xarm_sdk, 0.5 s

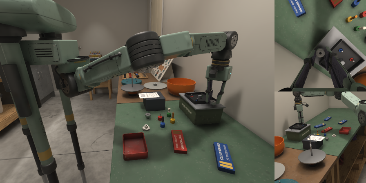R 830 -67 129, 0 0 -100, -63 77 0, 26. Base. Camera 431 -610 382, 9 93 -35, 99 -10 -2
arm.set_servo_cartesian([830.4, -67.4, 128.5, -179.9, -0.1, -140.7])
arm.set_gripper_position(182)
base.move(0.0, 0.0, 0.0)

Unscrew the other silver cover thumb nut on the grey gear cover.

arm.set_servo_cartesian([830.1, -67.7, 128.5, -179.8, -0.2, -108.0])
arm.set_gripper_position(0)
base.move(-0.1, 0.0, 0.0)
